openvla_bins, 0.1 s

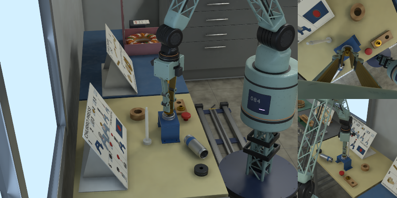R 90 30 1946, 2 86 50, 60 -41 69, 21. Base. Camera 1993, -2 -86 -50

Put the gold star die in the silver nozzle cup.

128 130 130 128 128 128 15 128 128 128
